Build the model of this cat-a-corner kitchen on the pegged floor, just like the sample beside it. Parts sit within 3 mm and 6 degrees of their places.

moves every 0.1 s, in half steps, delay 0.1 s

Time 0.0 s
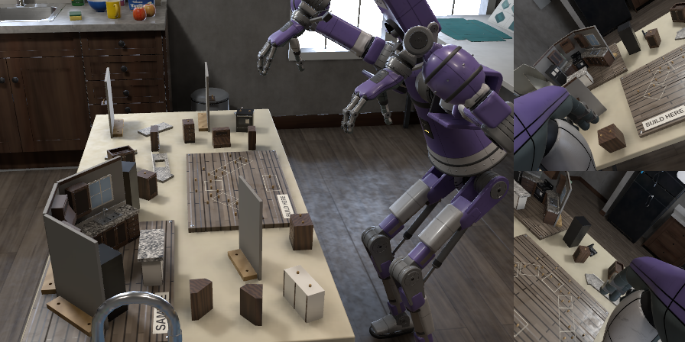C526 R521629677500600500405500468096t515488623i521606624m504606625r487607622e545606757 L569637593500600500595500532096t515512623i521394624m504394625r487393622e648632575

hold
R500494500 L500494500
R502480500e495496495 L500480500e490496500
R502464500e495486493 L502464500e484486499
R500452500500500502500e498474492 L502454500500500502500e480480500
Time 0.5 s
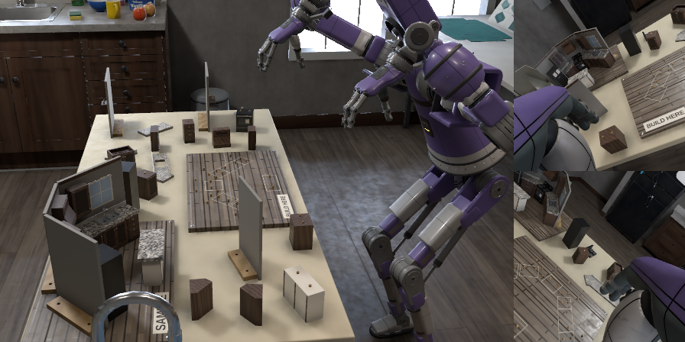C526 R522625677500600500405500468096t515488623i521606624m504606625r487607622e545605756 L569633593500600500595500532096t515512623i521394624m504394625r487393622e647632575

R500448502e500470492 L500450502e474478501
R502448502e503464495 L500450502e478470502
R500458500e504464497 L500458500e486468503
R500460500e504464497 L500458500e489468504
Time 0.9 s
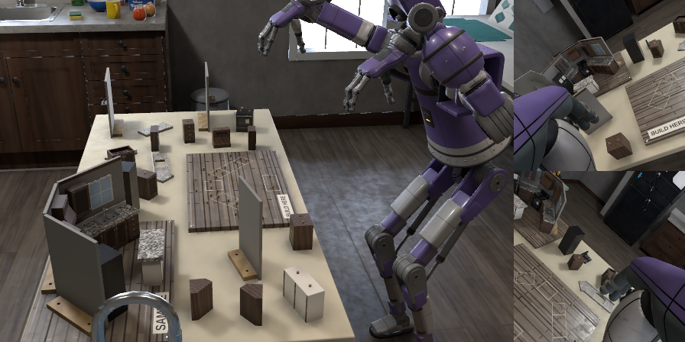C526 R522614678499600500405499468096t515488623i521606624m504606625r487607622e545598755 L570623593499600500595501532096t515512623i521394624m504394625r487393622e642627575

R500458498e506462499 L500458500e489468504
R500464498e506466499 L500462500e489470504
R498478498500500498500e502478500 L498476498500500498500e491480504
R496494499e498488502 L496494499e497490505
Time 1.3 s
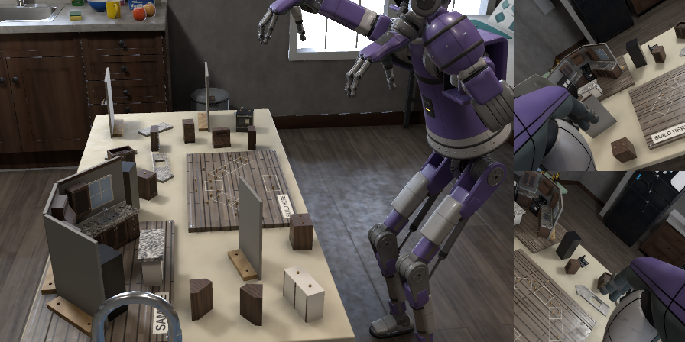C526 R522606677499600500405499468096t515488623i521606624m504606625r487607622e546590754 L570614593499600500595501532096t515512623i521394624m504394625r487393622e640620576

Re498498502 Le500500502
R500504500
hold
hold
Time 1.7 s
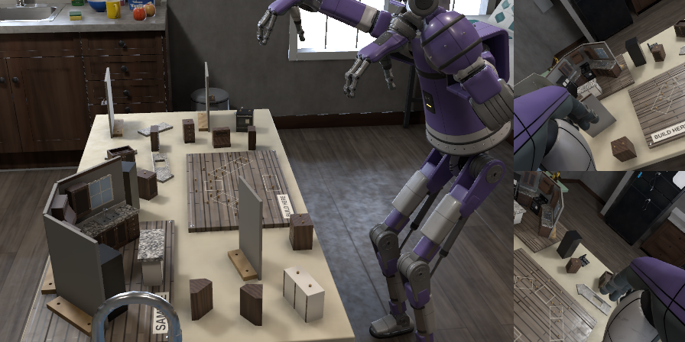C526 R521607677500600500405500468096t515488623i521606624m504606625r487607622e546589754 L569614593500600500595500532096t515512623i521394624m504394625r487393622e639619577

hold
Rr500499500 L500500500
Ri501500500m501500500r500482501
Ri502500500r501452490
Rm502500500r502437461
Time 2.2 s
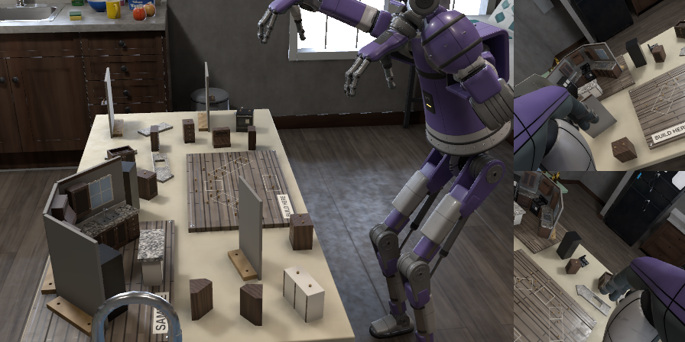C526 R521606677500600500405500468096t515488623i522605624m504606625r487596623e546589754 L569614593500600500595500532096t515512623i521394624m504394625r487393622e639619577

Ri502500500r502455449
hold
Rr501498479
hold
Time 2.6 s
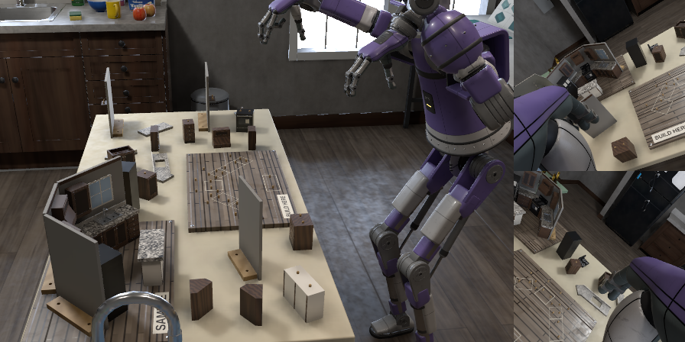C526 R521606677500600500405500468096t515488623i524605624m506606625r490541572e546589754 L569614593500600500595500532096t515512623i521394624m504394625r487393622e639619577

Rr500500495
hold
R504502497497500496500
R511506492493498493500e501498506
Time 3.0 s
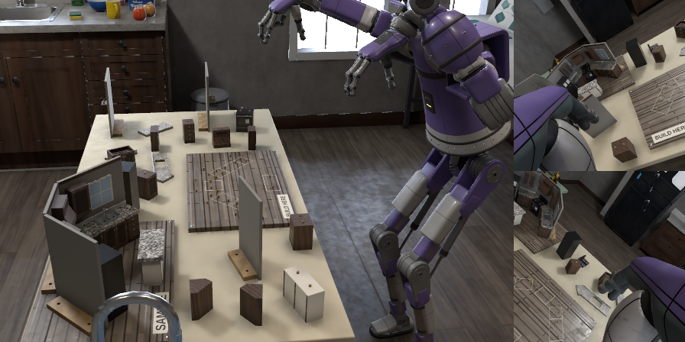C526 R521606677500600500405500468096t515488623i524605624m506606625r490540566e546589754 L569614593500600500595500532096t515512623i521394624m504394625r487393622e639619577

R516508487488496490500e502498510
R521510482483496487500e500504512
R528512478480498481500e498508513
R536510475477498476500e499508516
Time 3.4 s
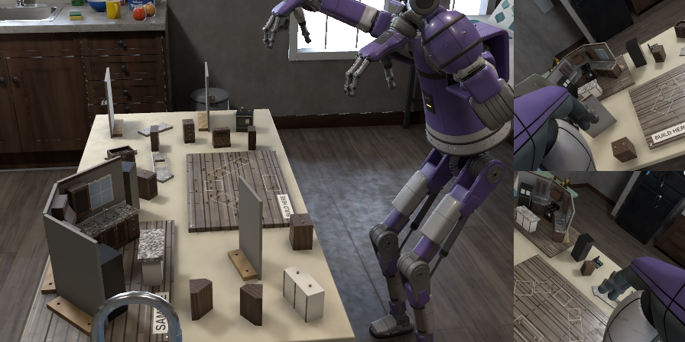C526 R526608673509599490406505466096t515488623i524605624m506606625r490540566e546589756 L569614593500600500595500532096t515512623i521394624m504394625r487393622e639619577

R543510471472498471500e502504520
R550510472469498463500e503506524
R558500471465500458500e503506526
R564492472464504452500e501512526
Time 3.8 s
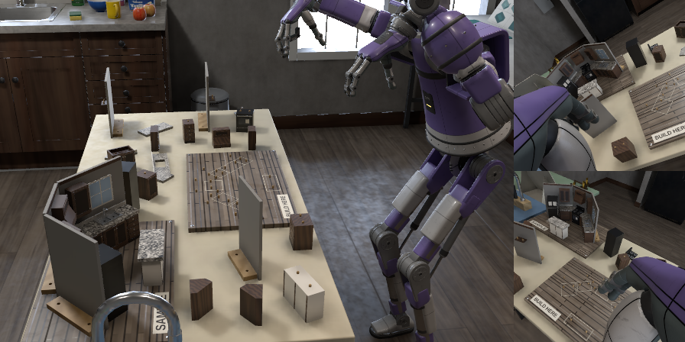C526 R537610666532589469410519462096t515488623i524605624m506606625r490540566e547591760 L569614593500600500595500532096t515512623i521394624m504394625r487393622e639619577

R568486473463506444500e504510530
R568476475461510436500e504514534
R567462479461514426500e505516536
R560448484462516420500e506512533
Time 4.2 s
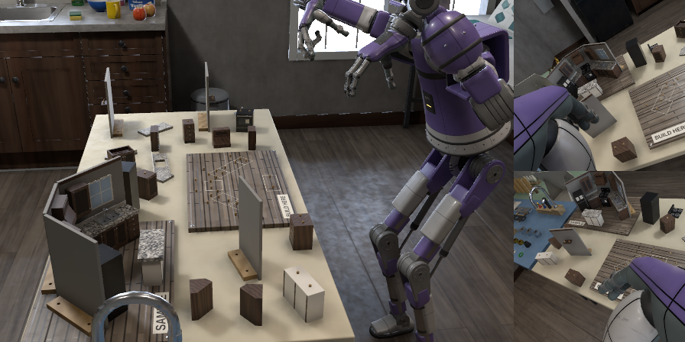C526 R553604659562556444421546458096t515488623i524605624m506606625r490540566e547593767 L569614593500600500595500532096t515512623i521394624m504394625r487393622e639619577

R549436489462520409500e509512539
R530430496465524403500e510518541
R509424504466528397500e512518541
R486422511469532390500e515518544
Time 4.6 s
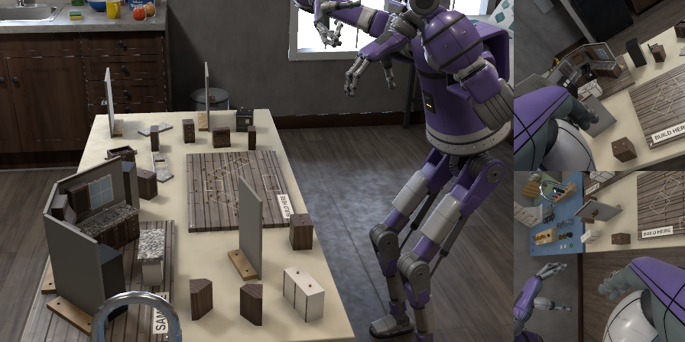C526 R562587656567490426457576451096t515488623i524605624m506606625r490540566e549596775 L569614593500600500595500532096t515512623i521394624m504394625r487393622e639619577

R461430518472532383500e516516544
R439444524473532381500e516518540
R428456526475532391500e514512530
R423472525477530401500e510512519
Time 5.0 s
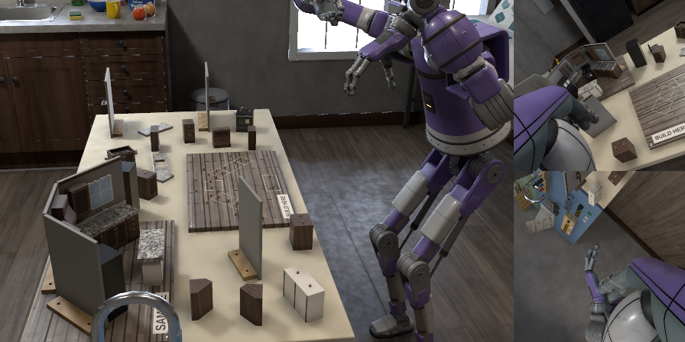C526 R550571661511436424514576437096t515488623i524605624m506606625r490540566e553599783 L569614593500600500595500532096t515512623i521394624m504394625r487393622e639619577

R428482520482526414500
R435494512488524427500
R443504511491524432500e500498498
R449522510498524435500e497502494
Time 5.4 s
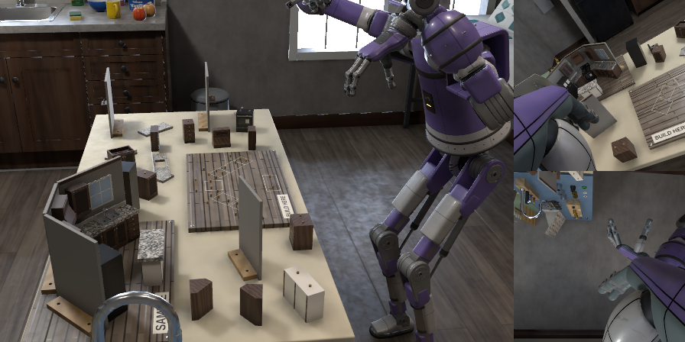C526 R533568665455437437540549423096t515488623i524605624m506606625r490540566e554599787 L569614593500600500595500532096t515512623i521394624m504394625r487393622e639619577

R455542509506522436500e497502494
R465554509512520437500e499494494
R477570508518518435500e499494496
R494578511523516439500e499494496
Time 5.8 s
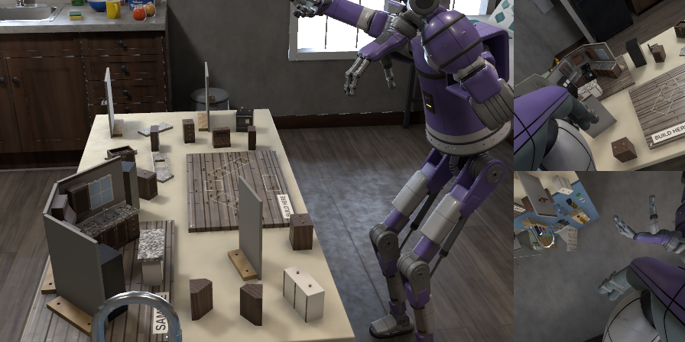C526 R522579668422471445546532417096t515488623i524605624m506606625r490540566e554600786 L569614593500600500595500532096t515512623i521394624m504394625r487393622e639619577

R511586514527512440500e499494496
R526584519531508441500e499494496
R539588523534504445500e499496496
R554586526537500446500e499496494
